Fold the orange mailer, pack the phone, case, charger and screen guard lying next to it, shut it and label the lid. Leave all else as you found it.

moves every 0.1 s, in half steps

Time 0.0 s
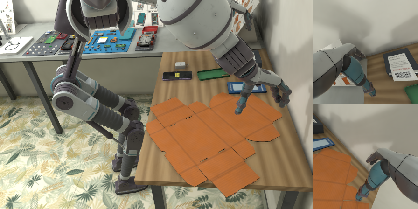C538 R567650426500600501597500523119t521486652i530630654m506630655e471509406 L583656582500600500403500477119t522514652i530370654m506370654e497636668

hold
R500496500 L500494500e498506493
R500484500e497486500 L500482500e494516482
R500470500e496472499 L500468500e490514472
R500456500e496460499 L502456501501500498500e487502470
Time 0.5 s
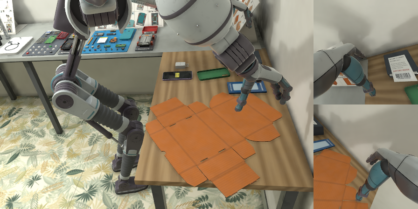C538 R567646426500600501597500523119t521486652i530630654m506630655e470506406 L583651582500600500403500477119t522514652i530370654m506370654e496638665

R503444500501500498500e494450500 L502442501e489488470
R503438500e493442508 L500438500501500498500e492482469
R500444500e498446509 L501444498e491476474
R500450500498500499500e499450504 L501450498e490470478
R500454500e498454499 L502452501501500498500e487466481
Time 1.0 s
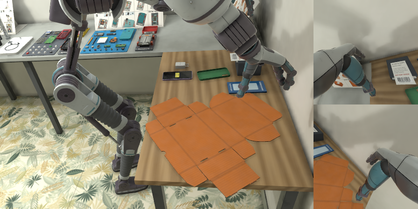C538 R568631426501600501597499523119t521486652i530630654m506630655e469491407 L583635582501600500403501477119t522514652i530370654m506370654e493631658

R500452500e497454497 L500452500e486464483
R500450500e497452500 L498450499e484464481
R499452502e498454499 L498450499e484462481
R499454502e498456496 L500454500e482462481
R500456500501500498500e498460493 L502456501e480460480
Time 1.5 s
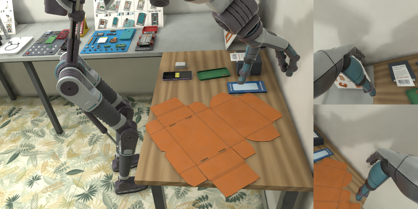C538 R568619426501600501597499523119t521486652i530630654m506630655e468481406 L583624582501600501403501477119t522514652i530370654m506370654e490623654

R501458498e500456497 L500458500e477462478
R500460500500500500500e504456501 L498462499e474464475
R497470500e510462501 L498470499e470468474
R497484500499500504500e513472498 L498486499499500502500e465474473
R500496500e513488498 L498504499e471498469
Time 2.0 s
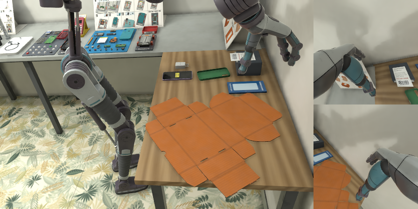C538 R568611426501600501597499523119t521486652i530630654m506630655e469471406 L583617582500600500403500477119t522514652i530370654m506370654e483615647

R500510500 L497512500500500503500e483512477
hold
R503496500500500500500
hold
hold
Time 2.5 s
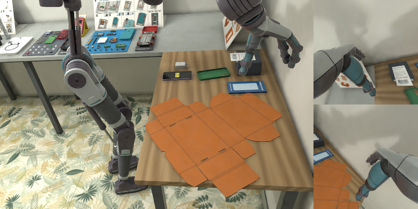C538 R568613426499600501597501523119t521486652i530630654m506630655e471471406 L583618582499600500403499477119t522514652i530370654m506370654e481616644

B499500499
B493496496
B481488489
B467480480
B456473473
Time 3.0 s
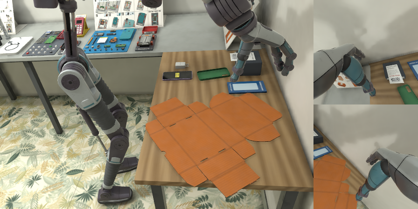C538 R557613414499600500598501519119t521486652i530630654m506630654e462471400 L578620570499600500402499481119t522514652i530370654m506370654e478616637

B449470469
B448469469
B452472471
B462477477
B474484484
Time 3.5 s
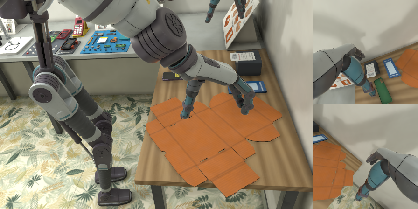C538 R521613379500600502600500509119t521486652i530630654m506630655e426471375 L557618532500600501400500491119t522514652i530370654m506370654e467616610

B488493493
hold
B501500500
B499499499
B497498498
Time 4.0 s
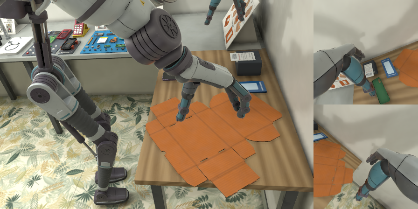C538 R520613379499600501600501509119t521486652i530630654m506630654e421471373 L558619531499600500400499492119t522514652i530370654m506370654e465616607

B496497497
B495497497
B494496497
B494496497
B493496496
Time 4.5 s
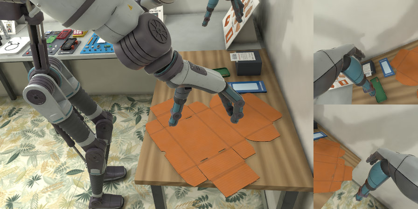C538 R515613374500600501600500507119t521486652i530630654m506630655e417471370 L555618527500600500400500493119t522514652i530370654m506370654e464616604

B493496495
B492495495
B492495495
B491495495
B491494494
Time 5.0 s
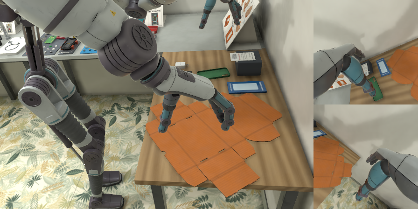C538 R509613369500600501600500506119t521486652i530630654m506630655e411471367 L551618521500600501400500495119t522514652i530370654m506370654e462616600

B491494494
B491494494
B490494494
B490494494
B490494494
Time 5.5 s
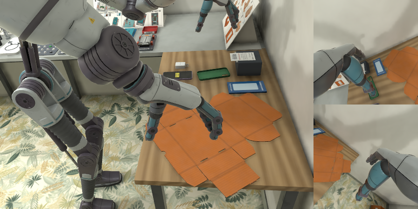C538 R501612363500600501600500503119t521486652i530630654m506630655e403471363 L546618513500600501400500497119t522514652i530370654m506370654e459616595

B490494494
B490494494
B491494495
B491494495
B491494495
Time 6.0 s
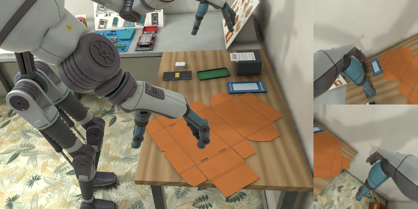C538 R493612357500600501600500502119t521486652i530630654m506630655e396471359 L541618507500600501400500499119t522514652i530370654m506370654e456616590

B492495494
L500500500 B492495495
B493496495
B493496496
B494496496
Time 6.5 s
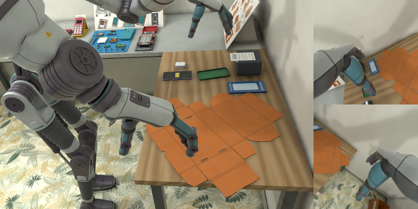C538 R487612353500600501600500500119t521486652i530630654m506630654e389471356 L538618501500600501400500500119t522514652i530370654m506370654e453616586

B495497497
B496497498
B496498498
B497498498
B498499498
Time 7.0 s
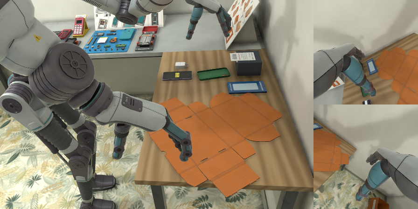C538 R484612350500600501600500499119t521486652i530630654m506630654e386471355 L536618499500600501400500501119t522514652i530370654m506370654e452616584

hold
hold
hold
hold
hold
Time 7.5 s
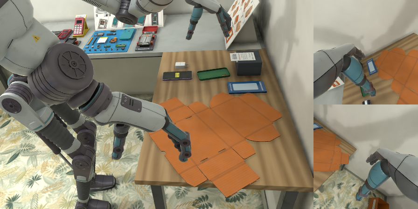C538 R484612350500600501600500499119t521486652i530630654m506630655e385471354 L536618499500600501400500501119t522514652i530370654m506370654e452616583

hold
hold
hold
hold
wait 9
B497500499
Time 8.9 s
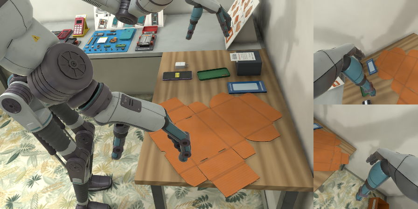C538 R484612350500600501600500499119t521486652i530630654m506630654e385471354 L536618498500600501400500501119t522514652i530370654m506370654e452616583

B487502497
B471505494
B456507491
B447508489
B447508488
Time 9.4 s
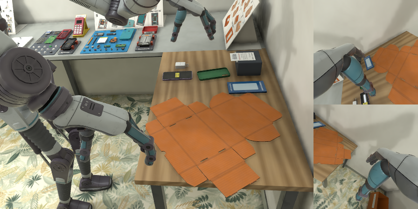C538 R461612350500600501600500496119t521486652i530630654m506630654e367471357 L517618497500600501400500504119t522514652i530370654m506370654e439616584

B456507490
B471504493
hold
hold
hold
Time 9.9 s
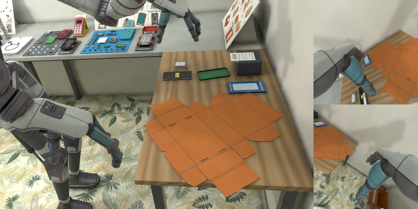C538 R449613350500600501600500495119t521486652i530630654m506630654e350471358 L507618496500600501400500506119t522514652i530370654m506370654e427616584

hold
hold
hold
hold
hold
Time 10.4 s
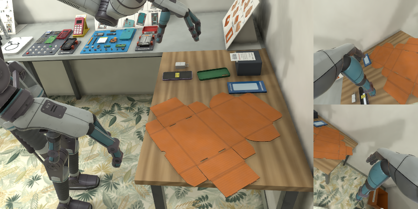C538 R448612350500600501600500494119t521486652i530630654m506630655e351471358 L507618496500600501400500506119t522514652i530370654m506370654e427616584

hold
hold
hold
L496500502
L496508502500504500500
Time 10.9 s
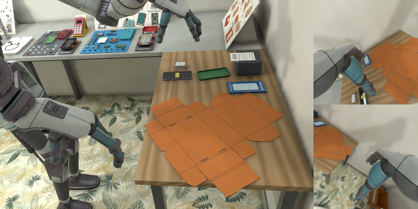C538 R449612350500600501600500495119t521486652i530630654m506630655e351471358 L507618496500600501400500506119t522514652i530370654m506370654e427616584

L494520500499508502500
L493530502497512500500e477526509
L489538504496514499500e465536510
L483546507496518499500e456542514
L479552509494522498500e449544522
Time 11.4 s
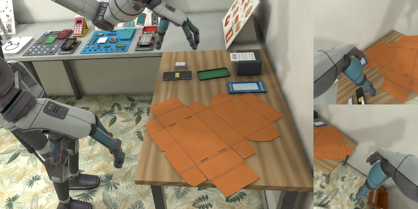C538 R449612350500600501600500495119t521486652i530630654m506630654e351471358 L504627496500600498402500519119t522514652i530370654m506370654e421622587

L475562510495526496500e439550524
L471566512494526495500e432552526
L470564513492526493500e425552528
L467562517492526491500e421550530
L466562518494526489500e418548530
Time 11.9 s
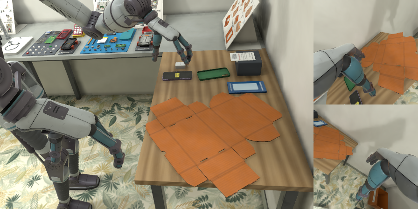C538 R449613350500600501600500495119t521486652i530630654m506630655e351471358 L497643499505600492409508541119t522514652i530370654m506370654e404635593

L465556520495524488500e418542530
R500500500 L465552522495520488500e420536528
L468546522495518488500e423532528
L469542521495516488500e429526523
L473534519498514487500e436522522
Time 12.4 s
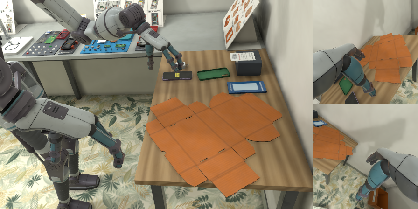C538 R449612350500600501600500495119t521486652i530630654m506630654e351471358 L489655504514598487419519555119t522514652i530370654m506370654e385644600

L476528519499510489500e446516517
L481522516499508492500e457512513
L486516509498506493500e468508509
L492508506e482504506
hold
